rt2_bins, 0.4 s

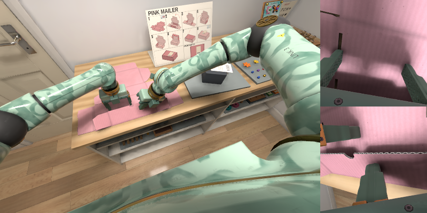R 460 -46 38, 18 51 -84, 11 -86 -50, 0. L 522 54 15, 1 0 -100, -1 -100 0, 94. Base. Camera 133 -24 525, 51 -18 -84, -34 -94 0

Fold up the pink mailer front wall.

0 128 128 128 128 129 128 255 128 128 128 128 128 128 37 128 128 128
